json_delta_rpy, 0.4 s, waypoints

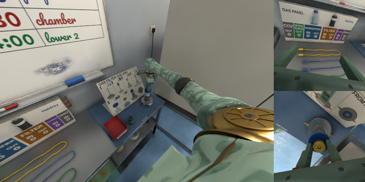R 545 -494 181, 0 0 -100, 86 -52 0, 36. L 359 409 211, 94 -12 -31, -12 -99 0, 110. Base. Head -37 40. Camera 116 -51 658, 61 -46 -64, -60 -80 0

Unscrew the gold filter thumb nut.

{"right": {"position": {"x": -0.6, "y": 0.8, "z": -0.2}, "rotation": {"roll": 0.1, "pitch": 0.0, "yaw": 40.3}, "grip": 0.20}, "left": {"position": {"x": -0.1, "y": 0.0, "z": 0.0}}, "base": {"forward": 0.1, "left": 0.0, "turn_left": 0.0}}
